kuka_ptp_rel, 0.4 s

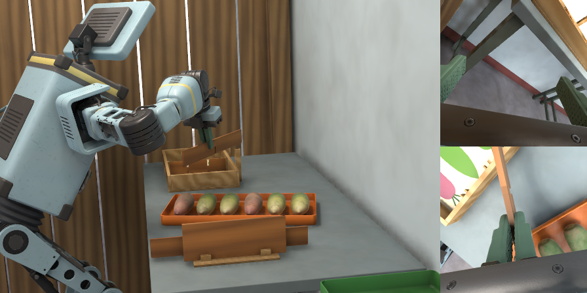R joints 134 96 -82 134 -79 88 8, 370 -388 168, 26 16 -95, 53 -85 0, 5. L joints -39 0 34 143 -68 56 -59, 200 264 -7, 77 -58 -27, -36 -75 56, 110. Torso joints 340. Base. Camera -596 -2115 585, 49 84 -21, 86 -51 -5

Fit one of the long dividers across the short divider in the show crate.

R: PTP_REL {A1 -2.22, A2 -21.65, A3 2.41, A4 -6.21, A5 1.13, A6 -0.53, A7 0.24}
R: GRIP(0.0)
